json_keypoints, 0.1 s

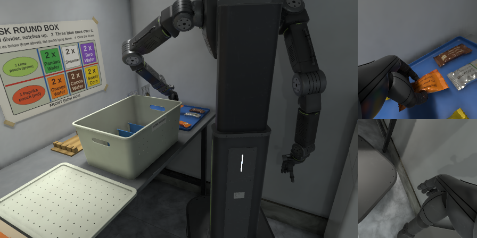R -40 -269 572, -21 0 -98, 98 0 -21, 81, tips 13 -10 103, 18 89 104, 3 90 105, -11 90 102, -24 88 86. L 437 254 783, -12 -23 -97, -89 46 0, 12, tips 13 -22 104, 13 -56 105, 5 -37 57, -9 -34 51, -18 -34 47. Base. Camera -981 261 1317, 91 -1 -41, -3 -100 -3
{"right": {"points": [-14.6, -269.7, 689.8, -88.8, -269.3, 582.9, 9.6, -269.5, 562.0], "thumb": [12.5, -10.4, 103.3], "index": [17.7, 89.1, 104.2], "middle": [3.3, 89.7, 105.3], "ring": [-10.5, 90.0, 102.2], "little": [-23.7, 87.9, 85.7]}, "left": {"points": [451.2, 281.4, 898.7, 422.5, 261.2, 782.8, 451.0, 246.3, 782.8], "thumb": [12.8, -22.0, 103.8], "index": [12.8, -56.3, 105.0], "middle": [5.3, -37.1, 57.0], "ring": [-8.8, -34.5, 51.3], "little": [-18.4, -33.9, 46.6]}, "base": [0.0, 0.0, 0.000]}

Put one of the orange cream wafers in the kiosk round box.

{"right": {"points": [-14.6, -269.4, 689.9, -88.8, -269.2, 583.0, 9.6, -269.3, 562.0], "thumb": [12.5, -10.3, 103.3], "index": [17.8, 89.0, 104.3], "middle": [3.3, 89.6, 105.3], "ring": [-10.6, 89.9, 102.2], "little": [-23.7, 87.8, 85.8]}, "left": {"points": [451.7, 281.5, 900.5, 424.5, 260.0, 784.8, 449.3, 246.9, 784.7], "thumb": [12.8, -24.3, 103.7], "index": [12.8, -54.0, 104.9], "middle": [5.3, -36.6, 57.4], "ring": [-8.9, -34.7, 51.3], "little": [-18.1, -33.9, 46.5]}}
